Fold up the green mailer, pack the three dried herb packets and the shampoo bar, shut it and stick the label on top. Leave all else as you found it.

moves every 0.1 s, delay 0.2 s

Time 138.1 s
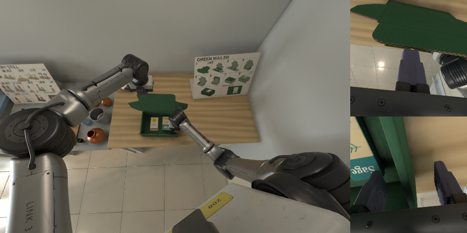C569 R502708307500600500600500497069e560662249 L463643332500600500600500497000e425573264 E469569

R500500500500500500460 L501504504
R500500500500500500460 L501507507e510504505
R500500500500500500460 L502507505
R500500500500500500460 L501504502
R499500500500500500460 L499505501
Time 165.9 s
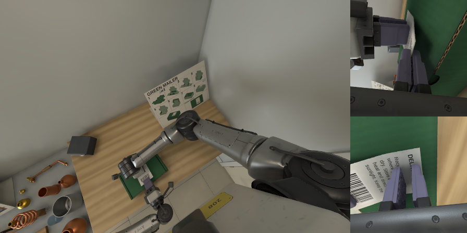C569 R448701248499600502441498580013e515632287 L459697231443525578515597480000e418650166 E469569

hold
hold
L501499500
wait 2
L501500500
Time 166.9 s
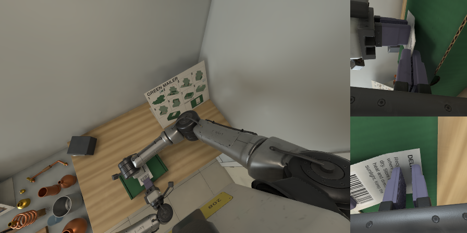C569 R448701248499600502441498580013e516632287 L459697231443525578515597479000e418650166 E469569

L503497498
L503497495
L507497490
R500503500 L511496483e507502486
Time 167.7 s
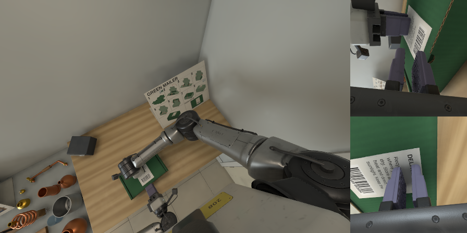C569 R448700248499600502441498581013e516632287 L465694222443526578515597479014e421651160 E469569

R513500482 L489480454e490477458
R510505486 L483480458
R505509493 L480481467
R502510498 L481485476
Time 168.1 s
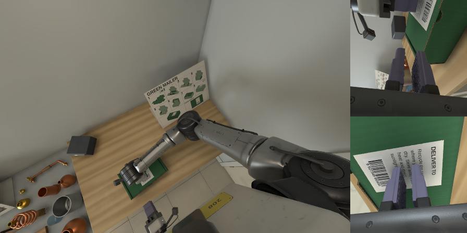C569 R453699241498600502441498580013e517634287 L462685201443526578515597479014e418641139 E469569

R500508500 L488492486
R500502500 L495497495
R501497500
R502492498
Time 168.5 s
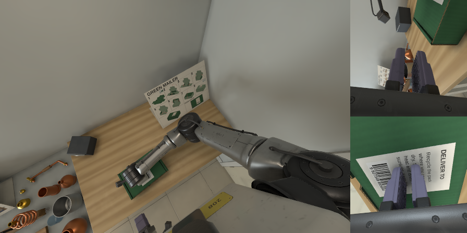C569 R453701240498600502441498581012e518635286 L457681195443526578515597479014e413635135 E469569

R507490491
R512494484
R513501482
R510507486
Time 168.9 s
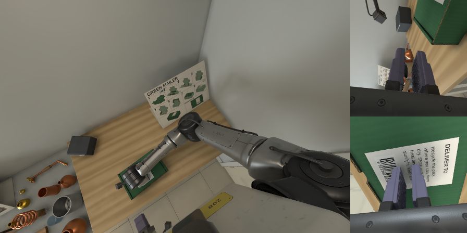C569 R456698236498600502441498581013e519635286 L457681195443525578515597479014e413635135 E469569

R506510493
R502510498
R500507500
hold
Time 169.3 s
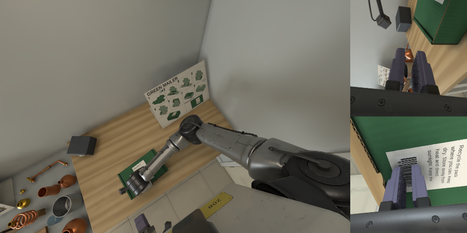C569 R459701233498600502441498581013e520637284 L457681195443525578515597479014e413635135 E469569

L500500500
R500503500500500500500
R500502500500500500540 L500500500500500500540
R500496500499500499540 L500500500500500500540
R500487500498500498540 L500500500500500500540
R501475501499500499540 L500500500500500500540
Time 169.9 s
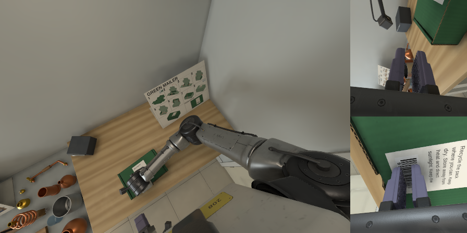C569 R459701233499600502441498581013e520637284 L457681195443525578515597479014e413635135 E469569

R505467503501500501540e499488515 L500500500500500500540
R518466510501500501540e509487524 L500500500500500500540
R532470518500500500540 L500500500500500500540
R542475523499500499533 L501500500500500500537
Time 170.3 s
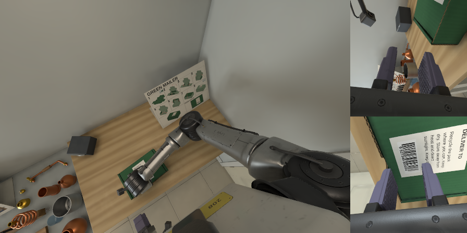C569 R462689234498600502441498580047e521633290 L457681195443525578515597479043e413635135 E469569

R545478524
R546480524499500499500 L500500500
R545481524
R538484520
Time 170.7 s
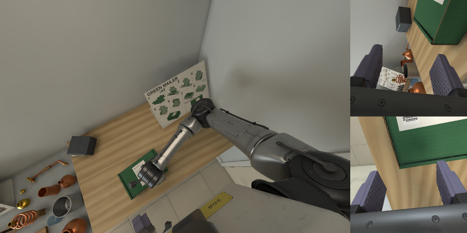C569 R480679244499600500441499581080e536629304 L457681195443525578515597479079e413635135 E469569

R527489514500500499500
R514494507
hold
hold
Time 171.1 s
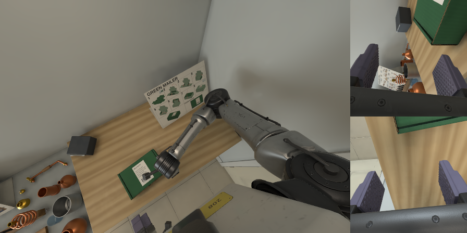C569 R492674250499600500441500581080e546626310 L457681195443525578515597479080e413635135 E469569

R500501500
hold
hold
hold
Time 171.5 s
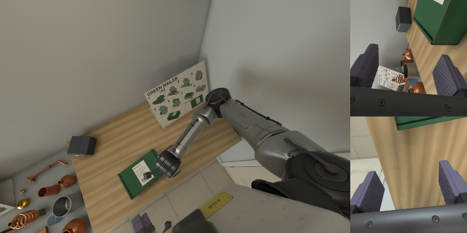C569 R492673250500600500441500580080e547626310 L457681195443525578515597479080e413635135 E469569

hold
hold
hold
hold
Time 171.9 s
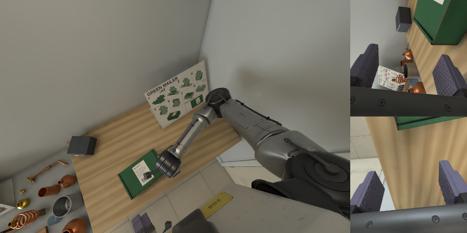C569 R492674250500600500441500580080e547626310 L457681195443525578515597479080e413635135 E469569

done
